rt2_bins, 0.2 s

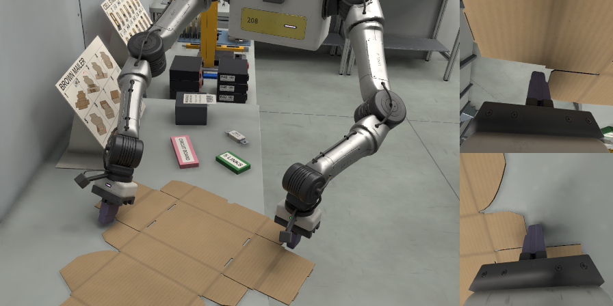R 744 -193 19, 46 -9 -88, -18 -98 0, 0. L 613 253 6, 0 0 -100, -23 -97 0, 0. Base. Camera 1438 373 762, -80 -29 -53, -37 93 5

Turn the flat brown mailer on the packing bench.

0 128 128 128 128 128 128 254 128 128 127 128 128 128 254 128 128 128
